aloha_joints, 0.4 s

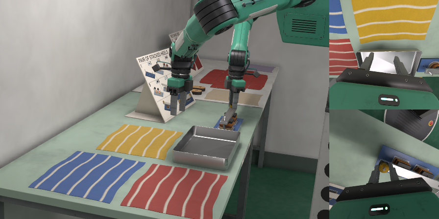R joints 69 33 -124 119 -132 63 -117, 338 -138 77, 0 0 -100, -63 78 0, 27. L joints 64 66 -100 118 -117 66 -126, 421 334 150, 0 0 -100, -8 -100 0, 61. Torso joints 842. Base. Camera -164 1933 614, 36 -90 -26, -92 -38 6
[1.109, 1.159, -1.745, 2.057, -2.047, 1.146, -2.202, 0.55, 1.204, 0.582, -2.171, 2.073, -2.311, 1.094, -2.037, 0.25, 0.842, 0.000, 0.000, 0.000]

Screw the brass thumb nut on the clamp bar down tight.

[1.109, 1.160, -1.745, 2.057, -2.047, 1.145, -2.203, 0.55, 1.224, 0.566, -2.194, 2.072, -2.304, 1.079, -2.125, 0.11, 0.842, 0.000, 0.000, 0.000]
